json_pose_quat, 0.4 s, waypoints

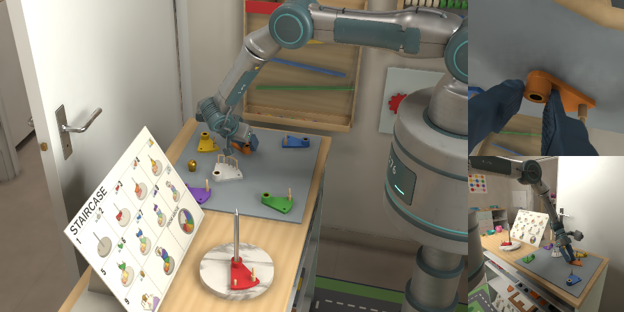R 443 -496 37, -41 -52 -75, 79 -61 -1, 25. Base. Camera 711 1055 1044, -12 -82 -56, -99 15 -1
{"arm": {"position": [0.443, -0.496, 0.037], "rotation": [0.151, 0.840, 0.413, -0.318], "gripper": 0.025}, "base": [0.000, 0.000, 0.000]}

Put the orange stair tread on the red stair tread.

{"arm": {"position": [0.441, -0.464, 0.100], "rotation": [0.180, 0.761, 0.511, -0.356], "gripper": 0.000}}
